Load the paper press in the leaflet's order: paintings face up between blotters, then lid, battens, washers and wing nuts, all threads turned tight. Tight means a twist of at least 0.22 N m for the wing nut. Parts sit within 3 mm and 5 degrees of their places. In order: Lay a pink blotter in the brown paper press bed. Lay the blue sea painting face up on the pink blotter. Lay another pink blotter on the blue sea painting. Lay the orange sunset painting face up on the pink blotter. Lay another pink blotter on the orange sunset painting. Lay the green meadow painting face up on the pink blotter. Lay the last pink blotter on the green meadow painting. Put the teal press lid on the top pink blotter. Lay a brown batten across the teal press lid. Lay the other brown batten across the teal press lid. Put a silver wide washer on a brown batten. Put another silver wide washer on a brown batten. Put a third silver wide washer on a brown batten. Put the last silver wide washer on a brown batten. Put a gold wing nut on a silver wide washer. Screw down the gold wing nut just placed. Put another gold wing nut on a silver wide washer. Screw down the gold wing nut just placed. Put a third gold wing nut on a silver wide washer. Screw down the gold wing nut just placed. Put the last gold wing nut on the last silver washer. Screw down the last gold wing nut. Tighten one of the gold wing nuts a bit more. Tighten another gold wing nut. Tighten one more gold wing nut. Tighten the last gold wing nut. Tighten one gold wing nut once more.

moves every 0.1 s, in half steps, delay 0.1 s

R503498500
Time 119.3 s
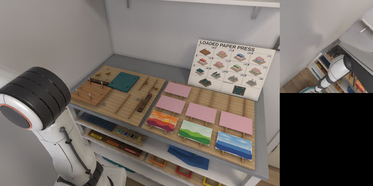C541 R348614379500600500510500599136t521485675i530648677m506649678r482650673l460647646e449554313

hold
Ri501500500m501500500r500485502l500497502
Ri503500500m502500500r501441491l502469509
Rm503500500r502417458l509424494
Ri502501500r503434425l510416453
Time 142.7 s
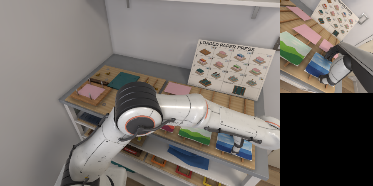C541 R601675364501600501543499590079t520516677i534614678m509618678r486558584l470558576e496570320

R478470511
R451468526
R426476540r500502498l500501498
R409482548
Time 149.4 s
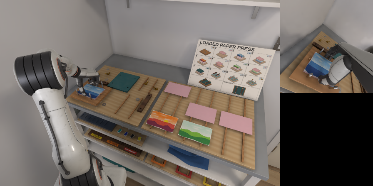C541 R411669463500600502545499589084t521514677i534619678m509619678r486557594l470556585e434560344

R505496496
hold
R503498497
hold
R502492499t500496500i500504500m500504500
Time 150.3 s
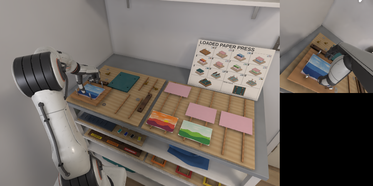C541 R413662463500600502545498589092t521510677i534623678m509623678r486557594l470556585e436558341

R575452516
R595478521
R602498523
R602506523502500499500
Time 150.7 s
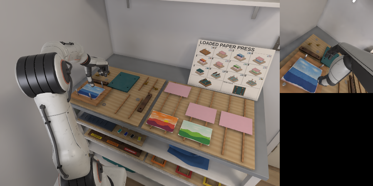C541 R430654467500600501545499589093t521509677i534623678m509624678r486557594l470556585e440557338

R603510524
R602510523502500499500
R602508520
R603510514
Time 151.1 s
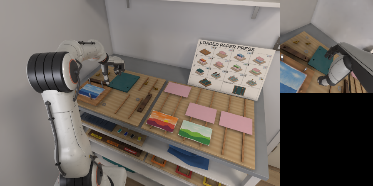C541 R452656473500600501545499589093t521509677i534623678m509624678r486557594l470556585e444558342

R603510511502500499500
R606510506
R605510501
R605508499
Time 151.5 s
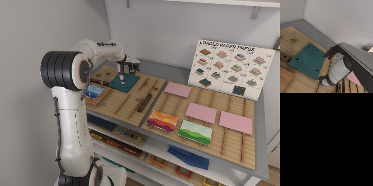C541 R475659476499600501544500590093t521509677i534623678m509624678r486557594l470556585e450560346

R605510496500500497500
R604510491
R603510490502500499500
R603510487
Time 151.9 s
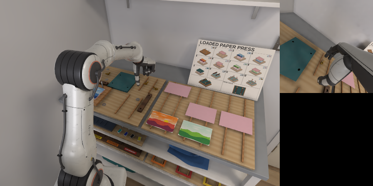C541 R498662475500600500544500590093t521509677i534623678m509624678r486557594l470556585e457562350

R604512486502500499500
R602510486
R602510483
R602510480
